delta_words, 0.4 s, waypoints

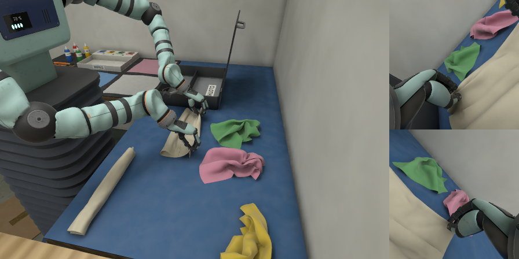R -15 492 589, 14 99 -4, 96 -15 -22, 0, tips 13 37 102, 17 47 105, 3 47 103. L 18 498 811, 14 99 -3, -96 15 22, 0, tips 14 -37 102, 18 -49 104, 4 -49 104. Base. Camera 527, 0 58 81, 100 0 0

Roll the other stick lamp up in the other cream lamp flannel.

R left 17 up 29 away 4 tipnear 1 tipright 3t501507497i500494498m500500500 L left 10 up 18 away 3 tipnear 1 tipright 4t501494498i500506498m500502499
